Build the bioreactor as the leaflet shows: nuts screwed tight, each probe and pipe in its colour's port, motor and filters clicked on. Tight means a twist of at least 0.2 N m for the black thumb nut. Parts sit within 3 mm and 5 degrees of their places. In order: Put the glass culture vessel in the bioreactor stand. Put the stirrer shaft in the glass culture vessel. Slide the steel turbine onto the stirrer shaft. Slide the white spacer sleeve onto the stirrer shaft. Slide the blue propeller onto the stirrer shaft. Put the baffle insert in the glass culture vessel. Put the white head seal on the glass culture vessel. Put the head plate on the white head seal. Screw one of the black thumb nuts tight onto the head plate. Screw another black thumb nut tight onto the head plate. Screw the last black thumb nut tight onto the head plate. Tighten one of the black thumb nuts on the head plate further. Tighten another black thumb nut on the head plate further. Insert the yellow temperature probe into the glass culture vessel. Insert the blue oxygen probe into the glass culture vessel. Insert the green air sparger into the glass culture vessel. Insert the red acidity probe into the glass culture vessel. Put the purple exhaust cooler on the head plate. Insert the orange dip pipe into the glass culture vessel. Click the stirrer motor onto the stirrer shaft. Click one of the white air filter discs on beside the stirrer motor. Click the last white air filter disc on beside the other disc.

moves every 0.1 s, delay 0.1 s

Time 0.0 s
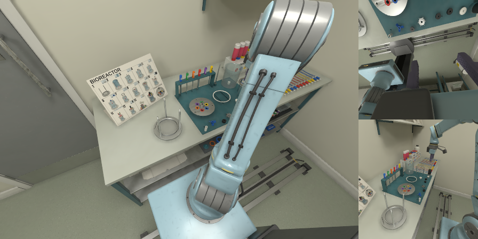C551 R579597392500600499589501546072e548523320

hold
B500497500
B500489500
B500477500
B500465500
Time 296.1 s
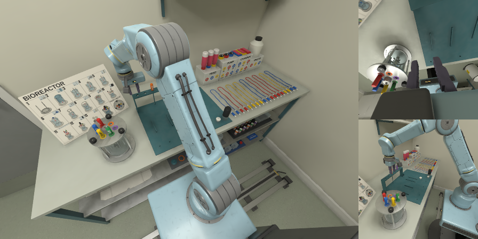C551 R443616390500600500590500544028e493535332

R536505542
R535505542
R534504541
R535505541500499500500
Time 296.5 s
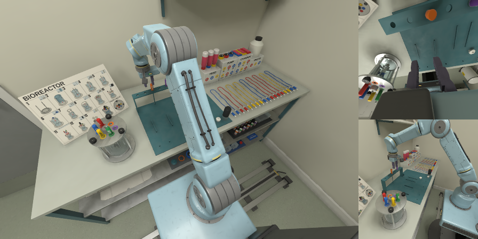C551 R459618409500600500589500545028e498541342

R535505541
R533504539
R526504531
R519503521
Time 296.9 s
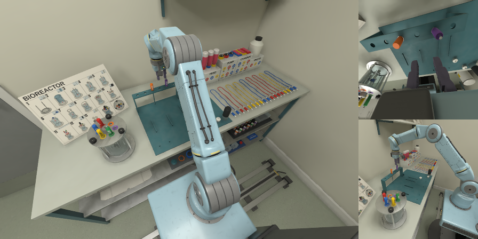C551 R473620427500600500589500546028e504549353

R509501510
R503500503
hold
hold
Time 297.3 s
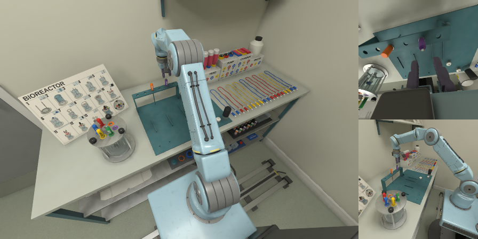C551 R478621433500600500589500546028e506553357

hold
hold
R500500500500499500500
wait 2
R497507505
R494515510
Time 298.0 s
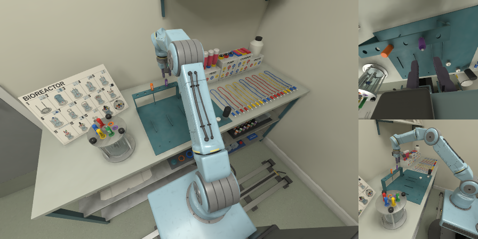C551 R479621433500600500589500546028e506553357

R495520508
R498520504
R499520501
R500520501
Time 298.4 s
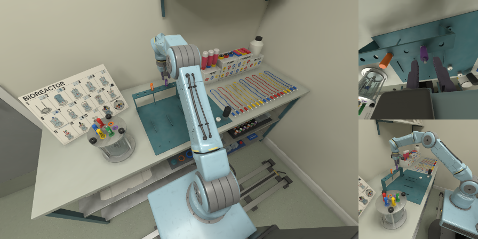C551 R477629436500600500589500546028e504558361

R502514501
R504507502
R503503501
hold
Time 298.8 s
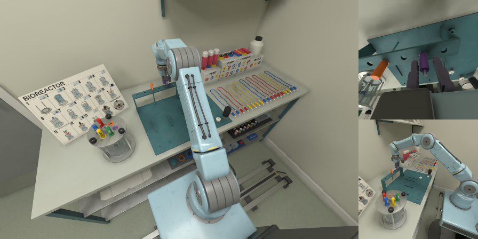C551 R477635436500600500589500546028e504560362

R500500500
R500500500500501500472
hold
R500500500500500500500
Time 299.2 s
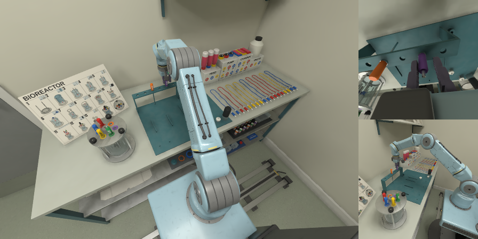C551 R478635436500600500589500546028e504560362

hold
hold
hold
hold
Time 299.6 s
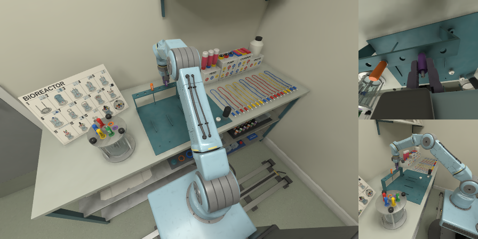C551 R478635436500600500589500546015e504560362

hold
R500487500
R499474498
R493470489500504500500
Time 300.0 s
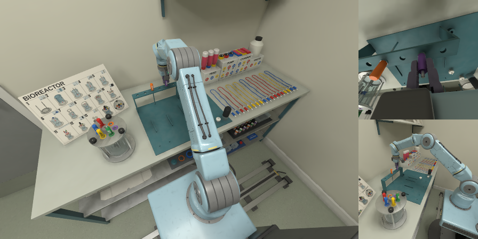C551 R478634436500600500589500546015e504560362

R487475478500508500500
R479483466500512500500
R474491458500515500500
R472497456500517500500
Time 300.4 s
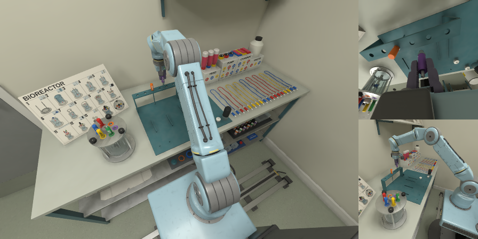C551 R472623427500600500593500536015e502550354

R472497455500517500500
R473497456500516500500
R473497457500516500500
R472497456500516500500
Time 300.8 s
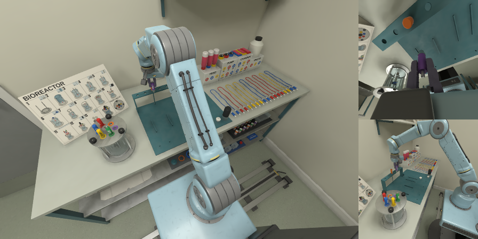C551 R461621408500600501599500511015e496539340

R472496455499517500500
R473497456499517500500
R473498456500516500500
R472497456500516500500e492491476
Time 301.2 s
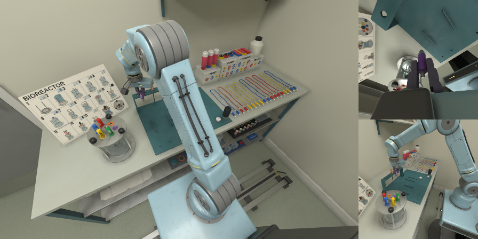C551 R449620388500600501599500485015e491533327

R472497456500516500500
R473499456500517500500
R472498455500517500500
R473498457499516500500
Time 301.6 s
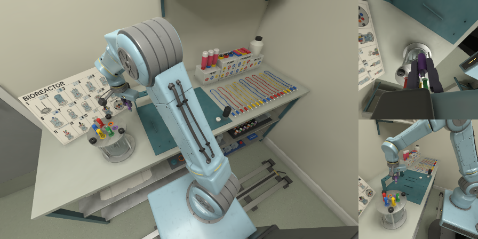C551 R437619368501600501592500461015e488530316

R475499459499515500500
R479499466500512500500
R486499477500509500500
R493500489
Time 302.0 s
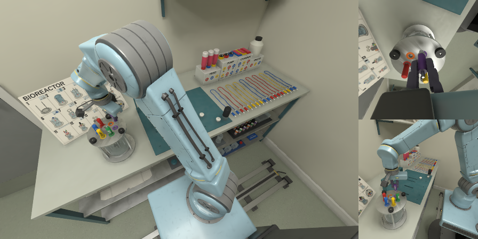C551 R427618351501600501582500442015e483528307

hold
R500500500
hold
hold
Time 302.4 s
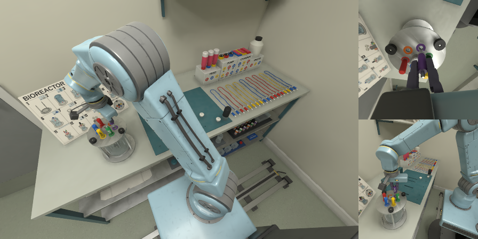C551 R425618348501600501579499439015e483528305

hold
hold
R500505501
R500510501
R500510501
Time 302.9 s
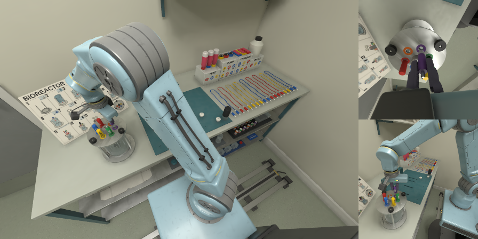C551 R425620348501600501579499439015e482529306

R500507501
R500507500
R500507500
hold
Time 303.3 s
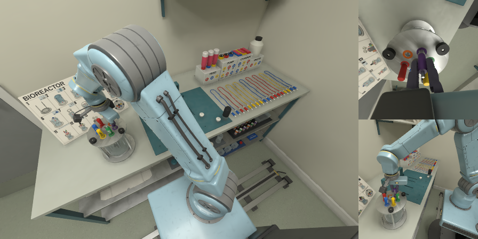C551 R425623348501600501579499439015e481530307

hold
R500500500500501500500
hold
hold
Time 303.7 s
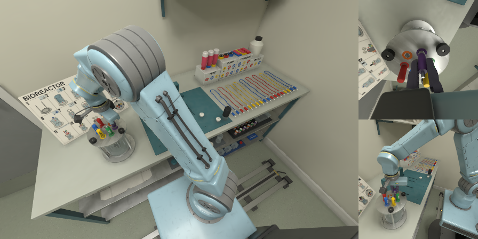C551 R425624348501600501579499438015e481530307

R500502500
R500504500
R500505500
R500505500
